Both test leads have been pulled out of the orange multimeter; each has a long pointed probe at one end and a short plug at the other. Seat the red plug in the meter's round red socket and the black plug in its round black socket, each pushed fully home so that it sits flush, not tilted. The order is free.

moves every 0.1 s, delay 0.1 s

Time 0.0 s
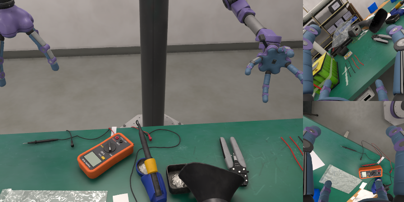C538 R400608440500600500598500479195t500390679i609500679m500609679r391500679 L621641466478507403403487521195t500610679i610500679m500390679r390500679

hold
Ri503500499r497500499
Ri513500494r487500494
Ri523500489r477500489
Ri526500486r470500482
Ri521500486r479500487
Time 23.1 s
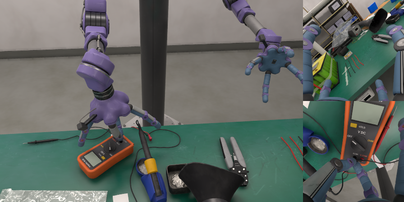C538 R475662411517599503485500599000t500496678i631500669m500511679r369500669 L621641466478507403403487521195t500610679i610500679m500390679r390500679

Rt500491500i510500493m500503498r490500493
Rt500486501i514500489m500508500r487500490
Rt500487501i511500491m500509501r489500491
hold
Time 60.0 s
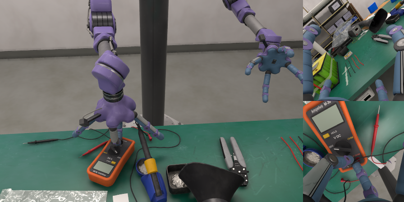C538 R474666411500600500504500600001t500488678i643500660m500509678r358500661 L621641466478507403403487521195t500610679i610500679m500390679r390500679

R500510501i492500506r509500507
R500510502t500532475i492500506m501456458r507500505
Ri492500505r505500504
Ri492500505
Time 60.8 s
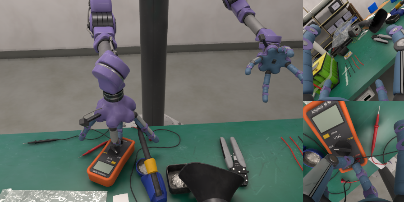C538 R474666411500600499504501600000t500489677i622500674m499508677r372500672 L621641466478507403403487521195t500610679i610500679m500390679r390500679

R499523504
R499525505i497500501
R499525506
hold
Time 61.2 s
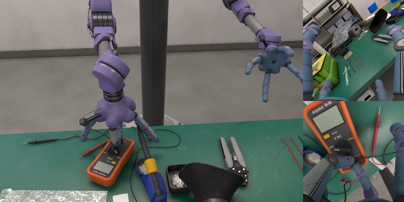C538 R474666411500600498504502600000t500490677i617500677m499509677r371500671 L621641467478507403403487521195t500610679i610500679m500390679r390500679

hold
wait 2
R499525506502500501500
R500525506503500508500
R501525506504500514500
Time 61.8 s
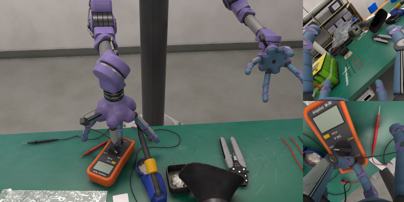C538 R474666411498600497504503600000t500490677i616500677m499509676r371500671 L621641467478507403403487521195t500610679i610500679m500390679r390500679

R501525506504500516500
R500525506503500514500
R500523505502500508500t500526480i499500500m501461464
Rt500525481m502461465
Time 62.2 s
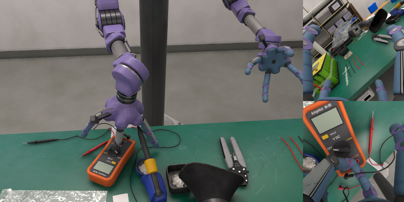C538 R474667411478598499504502600000t500495673i616500677m498504673r371500671 L621641467478507403403487521195t500610679i610500679m500390679r390500679

R499522505t500495506i530500481m502509506r483500487
hold
Rt500496505
Rt500497504
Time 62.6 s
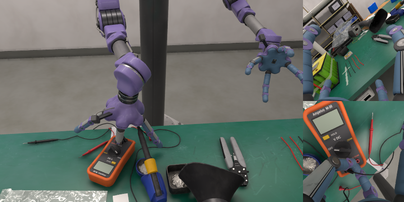C538 R474666410478598499504502600000t500497675i644500659m497506674r357500660 L621641467478507403403487521195t500610679i610500679m500390679r390500679

Rt500498504
Rt500498504
Rt500499504
R499524508t500502503m503502502
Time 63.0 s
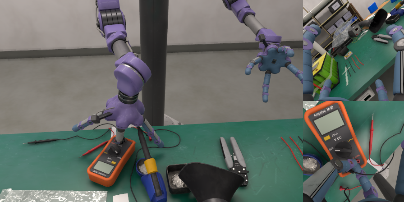C538 R474666410478598498504503600000t500500676i646500658m497509676r356500660 L621641467478507403403487521195t500610679i610500679m500390679r390500679

Rt500511492i498500502m503481488r501500500
Rt500516486i494500505m503470480r504500503
Rt500517484i493500506m503469478r505500504
Rt500519485i493500506m503469478r503500502
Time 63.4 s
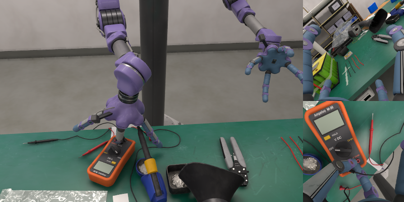C538 R474666410478598499504502600000t500499677i641500662m497510676r364500666 L621641467478507403403487521195t500610679i610500679m500390679r390500679

Rt500520485i493500505m503469478r501500501
Rt500521485i496500503m503468477
Rt500522484i497500502m503467476r499500499
Rt500523483i495500503m503466475
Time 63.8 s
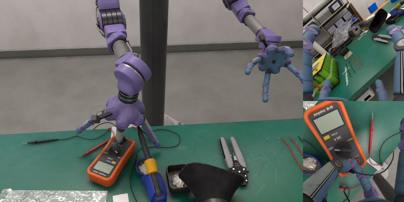C538 R474666410478598499504502600000t500498676i635500667m497510676r366500668 L621641467478507403403487521195t500610679i610500679m500390679r390500679

Rm503465474
Rt500524482i495500503m503464473r503500502
R499522506i496500502m503465474r504500502
R499511504t500514489i502500498m503474483r499500499
R499501502502500500500t500498498i512500491m503493496r490500492
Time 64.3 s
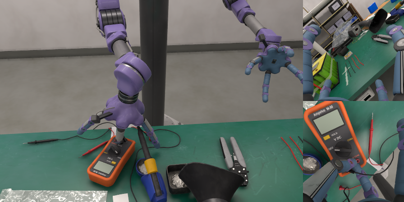C538 R474666410478598499504502600000t500498677i628500671m497510676r370500670 L621641466478507403403487521195t500610679i610500679m500390679r390500679

R499498501501500499500t500488502i515500489m503505502r485500488
R499497500t500489502m504507503
Rt500492502i507500495
R500498500500500499500t500496501i505500496m502506502
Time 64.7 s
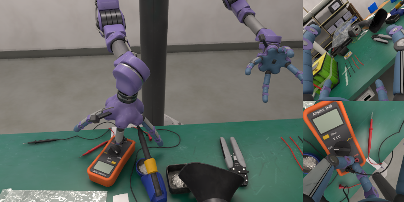C538 R474665411479598500504500600008t500486678i642500660m499514678r356500659 L621641466478507403403487521195t500610679i610500679m500390679r390500679

R500497500500500497500t500498500m500502500
R499494500500500494500t500497500i501500499m500503500
R498490500500500491500
R497487500500500489500t500496500m500504500
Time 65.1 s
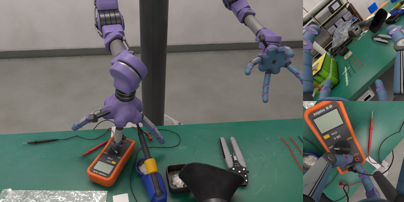C538 R474663411485599500504500600016t500482679i646500657m500518679r355500658 L621641466478507403403487521195t500610679i610500679m500390679r390500679

R496485500500500487500
R495485500500500486500t500497500m500503500
R494487500500500488500
R495490500500500490500
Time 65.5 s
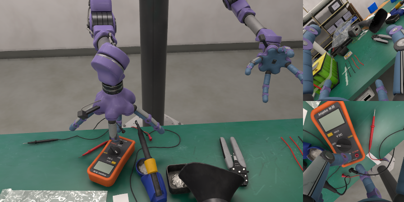C538 R473658411501600500503500600022t500479679i646500657m500521679r355500658 L621641466478507403403487521195t500610679i610500679m500390679r390500679

R497494500
hold
hold
hold
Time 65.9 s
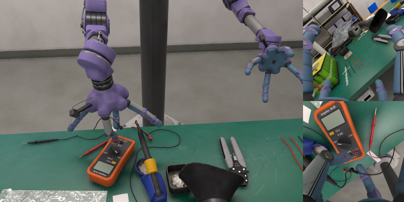C538 R472655411510599500503500600024t500478679i646500657m500522679r355500658 L621641466478507403403487521195t500610679i610500679m500390679r390500679

hold
hold
hold
hold
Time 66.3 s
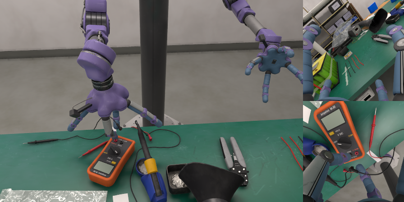C538 R472655411510599500503500600024t500478679i646500657m500522679r355500658 L621641466478507403403487521195t500610679i610500679m500390679r390500679

hold
hold
hold
R495498501500501499500
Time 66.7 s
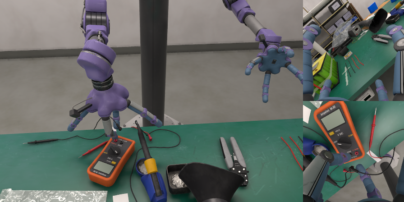C538 R472655411510599500503500600024t500478679i646500657m500522679r355500658 L621641466478507403403487521195t500610679i610500679m500390679r390500679

R489495502500501498500
R484494503500501498500
R483495503500502498500
R482497503500502498500
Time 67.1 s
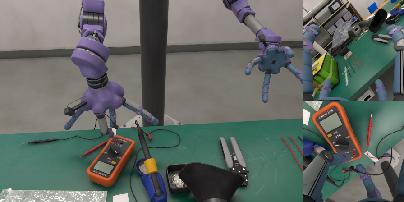C538 R468653411512599500505500600024t500478679i646500657m500522679r355500658 L621641466478507403403487521195t500610679i610500679m500390679r390500679

R480498502500503498500
R479499502500504499500
R478500502500505499500
R477501502500506499500
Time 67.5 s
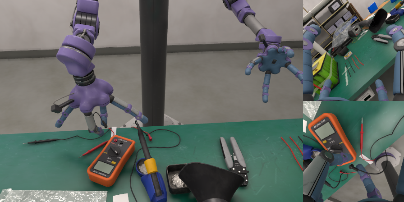C538 R459652413514599498510500599024t500478679i646500657m500522679r355500658 L621641466478507403403487521195t500610679i610500679m500390679r390500679

R476503502500507499500
R475504501500508499500
R475506501500509500500
R476511501500511500500
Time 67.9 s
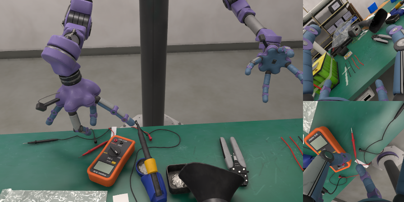C538 R449654413516599497521500598024t500478679i646500657m500522679r355500658 L621641466478507403403487521195t500610679i610500679m500390679r390500679

R476516502500512500500
R477518501500512500500
R481518501500512500500
R485516501500513500500
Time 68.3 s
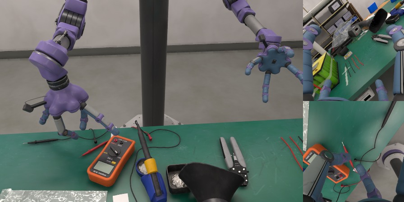C538 R439660413515599494538499593024t500478679i646500657m500522679r355500658 L621641466478507403403487521195t500610679i610500679m500390679r390500679

R488515502499513500500
R490514502499513500500
R491513501499514499500
R493512501499514498500
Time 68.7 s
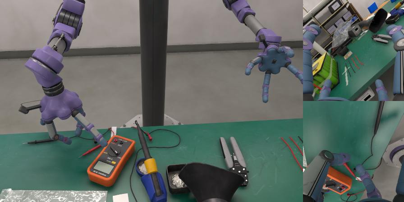C538 R434667414514599491555500583024t500478679i646500657m500522679r355500658 L621641466478507403403487521195t500610679i610500679m500390679r390500679

R494510502498513499500
R496508501498512499500
R498508501499512499500
R499507501499512499500
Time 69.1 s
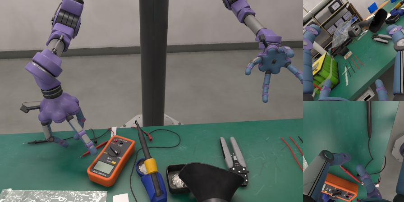C538 R432671414514598487569500573024t500478679i646500657m500522679r355500658 L621641466478507403403487521195t500610679i610500679m500390679r390500679

R499506501499511499500
R499505501498511499500
R499504500498510499500
R500504501499509499500
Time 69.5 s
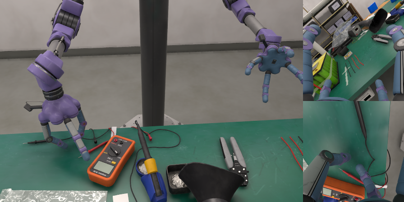C538 R431673414513598482581500558024t500478679i646500657m500522679r355500658 L621641466478507403403487521195t500610679i610500679m500390679r390500679

R500503500499509499500
R500503500499508500500
R500502501499507500500
hold
